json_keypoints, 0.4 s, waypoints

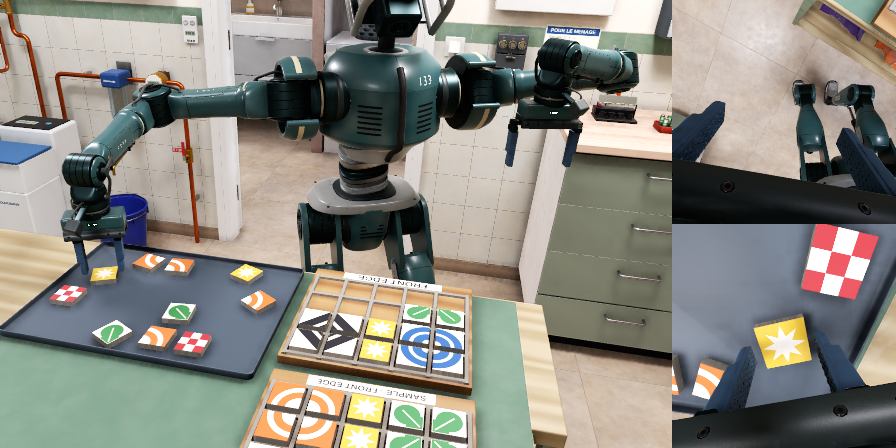R 197 -641 34, -1 0 -100, -3 -100 0, 58. L 320 241 244, 0 1 -100, -22 -98 0, 110. Base. Camera 1247 -456 640, -85 25 -46, 26 96 3
{"right": {"points": [198.4, -640.4, 154.1, 198.6, -601.6, 34.1, 196.2, -679.5, 34.2]}, "left": {"points": [319.9, 240.6, 364.4, 305.5, 177.8, 244.1, 333.7, 304.7, 244.7]}, "base": [0.0, 0.0, 0.000]}

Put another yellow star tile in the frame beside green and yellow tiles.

{"right": {"points": [198.3, -640.4, 141.3, 198.7, -601.7, 21.2, 196.3, -679.7, 21.4]}, "left": {"points": [320.1, 240.5, 364.5, 305.7, 177.6, 244.2, 333.9, 304.5, 244.8]}, "base": [-0.2, -0.1, 0.000]}
